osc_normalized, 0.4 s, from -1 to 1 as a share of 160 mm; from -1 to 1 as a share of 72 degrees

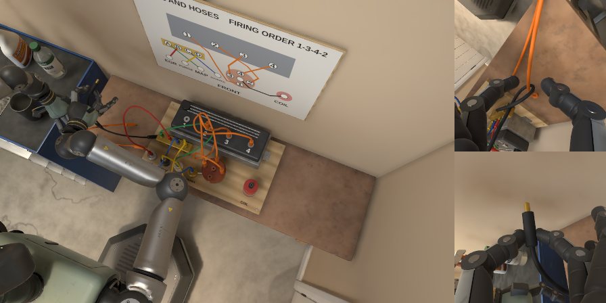R 612 225 320, 89 33 -32, 1 -71 -71, 7, tips 0 -13 143, 23 78 145, 0 12 145, -23 78 145. L 532 321 137, -7 -37 -93, 79 55 -28, 26, tips 0 22 145, 23 -103 129, 0 -21 147, -23 -101 131. Base. Camera 308 -400 1309, 27 11 -96, 38 -93 0

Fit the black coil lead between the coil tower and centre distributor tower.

[0.000, 0.000, 0.000, 0.000, 0.000, 0.000, 1.00, 0.000, 0.000, 0.000, 0.000, 0.000, 0.000, 0.000, 0.000, 0.000, 0.000, 0.000, 0.000, -0.035, -0.058, -0.162, 0.000, 0.000, 0.000, 0.59, 0.000, 0.000, 0.000, 0.000, 0.000, 0.000, 0.000, 0.000, 0.000, 0.000, 0.000, 0.000, 0.000, 0.000, 0.000]
